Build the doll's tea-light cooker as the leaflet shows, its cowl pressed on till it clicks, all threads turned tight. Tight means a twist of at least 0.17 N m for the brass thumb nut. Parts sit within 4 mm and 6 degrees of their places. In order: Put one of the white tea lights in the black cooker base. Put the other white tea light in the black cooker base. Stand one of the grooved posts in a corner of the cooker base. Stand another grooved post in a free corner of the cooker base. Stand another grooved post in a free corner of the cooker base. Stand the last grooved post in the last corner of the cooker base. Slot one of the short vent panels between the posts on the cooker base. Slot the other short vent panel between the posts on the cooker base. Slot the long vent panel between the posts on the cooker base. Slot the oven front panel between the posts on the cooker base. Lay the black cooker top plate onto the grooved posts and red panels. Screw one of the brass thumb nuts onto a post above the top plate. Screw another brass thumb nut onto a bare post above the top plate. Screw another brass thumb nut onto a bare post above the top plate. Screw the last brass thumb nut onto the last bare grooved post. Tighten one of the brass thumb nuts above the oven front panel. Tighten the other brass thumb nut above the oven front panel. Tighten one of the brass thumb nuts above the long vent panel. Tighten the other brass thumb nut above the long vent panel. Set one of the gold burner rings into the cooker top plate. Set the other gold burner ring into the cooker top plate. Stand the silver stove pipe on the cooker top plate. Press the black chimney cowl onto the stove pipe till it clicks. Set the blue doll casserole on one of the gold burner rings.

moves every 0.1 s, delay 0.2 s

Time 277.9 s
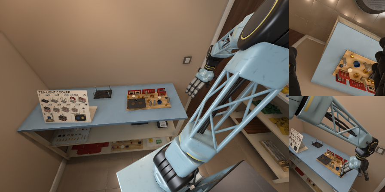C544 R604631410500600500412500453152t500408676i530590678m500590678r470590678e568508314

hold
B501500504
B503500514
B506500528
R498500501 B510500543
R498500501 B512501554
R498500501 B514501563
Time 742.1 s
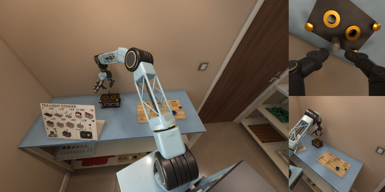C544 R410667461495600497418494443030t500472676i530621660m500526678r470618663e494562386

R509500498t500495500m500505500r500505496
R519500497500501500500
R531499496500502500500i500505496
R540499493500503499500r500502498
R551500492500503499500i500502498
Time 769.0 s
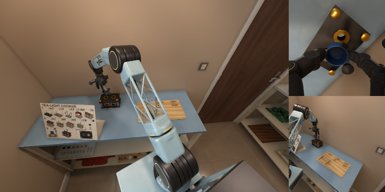C544 R405671448500600499438501578039t500467676i530594676m500530678r470595676e477554372

R499514500
hold
R500502500
hold
hold
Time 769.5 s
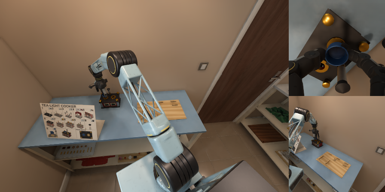C544 R401681449500600500437500578039t500467676i530594676m500530678r470595676e474559374

hold
R501502500499499501500
R501504500
R501506501499500501500
R500505500499500501500
R500503500
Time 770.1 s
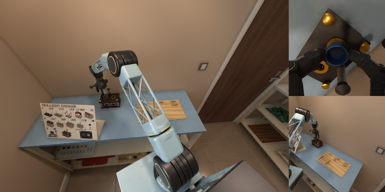C544 R402682449499600499437500578039t500467676i530594676m500530678r470595676e474559375

R501502500
R500503500
R500505499
R500505500
R501505500
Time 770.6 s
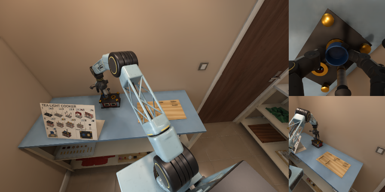C544 R402684449498600498437500578039t500467676i530594676m500530678r470595676e475560376

R500504500
R500503500
R500502500
hold
R500502500
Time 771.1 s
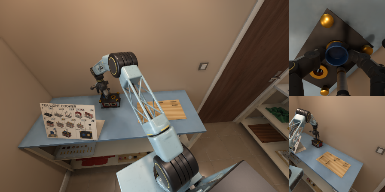C544 R402686449498600498437500578039t500467676i530594676m500530678r470595676e474562377

R500502500
R500500500
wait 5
Rm500489498
Rt500504499m500495499
Rt500499500m500499500
Rm500500499
Rt500499500m500501500
Rt500499500
Rt500498500i500504498m500501500r500504498
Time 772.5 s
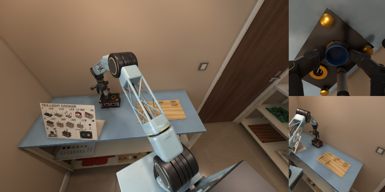C544 R402686449498600498437500578042t500466676i530594676m500531678r470595676e474562377

Rt500494500i500507497m500505500r500507497
R500499500t500495500i500515492r500516491
R500495500i500521488r500518489
R500488500t500499500i500518488r500516489
R500479499i500514490r500513490
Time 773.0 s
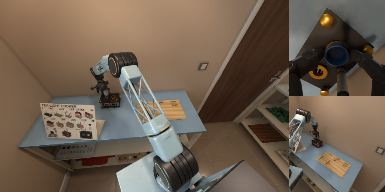C544 R402686449498600498437500578050t500462676i530602672m500535678r470603672e474562377

R501472499i500508494r500509493
R501463500499500500500i500505496r500506495
R501456500
R502451497
R505451494i500503497r500501499
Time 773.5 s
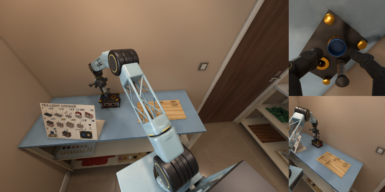C544 R402675449498600498437500577052t500461676i530624658m500537678r470623658e476556374

R510458488
R515468482
R516476480
R515481481i500504496
R512487485
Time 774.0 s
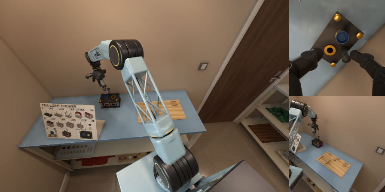C544 R405652444498600498437500578053t500461676i530622660m500537678r470624657e482543366

R509491488
R505495493i500503497
hold
hold
hold
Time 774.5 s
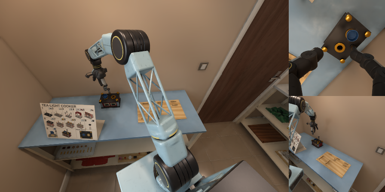C544 R411646437498600498437500578053t500461676i530622660m500537678r470625657e487535360

Ri500503497
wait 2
Ri500503497
hold
Ri500503497
Ri500503497
Ri500503497
Ri500507494
hold
